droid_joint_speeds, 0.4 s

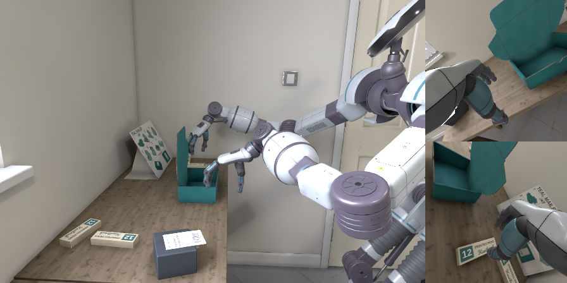R joints 66 46 -9 70 67 -77 -51, 825 -569 896, 11 -10 -99, 75 66 2, 64, tips 21 16 153, 30 100 155, 6 100 155. L joints 89 33 -75 117 24 -83 72, 712 -18 907, 17 -3 -98, -98 10 -17, 101, tips 21 3 154, 30 -118 155, 6 -118 155. Torso joints 440. Base. Camera 794 1027 1333, -3 -97 -24, -100 3 1

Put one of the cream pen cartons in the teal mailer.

[0.14, -0.04, -0.01, -0.33, -0.55, 0.43, 0.61, 0.46, 0.000, 0.000, 0.000, 0.000, 0.000, 0.000, 0.000, 0.000, 0.000, 0.00, 0.01, 0.00, 0.01, 0.00, 0.00, 0.00, 0.15, 0.000, 0.000, 0.000, 0.000, 0.000, 0.000, 0.000, 0.000, 0.000, 0.000, 0.000, 0.000, 0.000]
